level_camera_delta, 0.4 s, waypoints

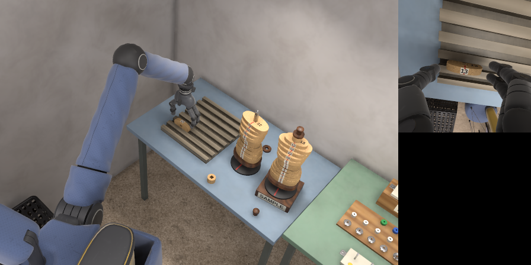R 24 1558 1554, 0 100 1, 81 0 -59, 108, tips 0 -67 177, 15 63 178, -15 63 178. Base. Camera 1645, 5 73 68, 100 -7 0

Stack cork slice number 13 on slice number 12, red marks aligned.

R500536501500500500502t500499499i500502500m500502500 B500500500
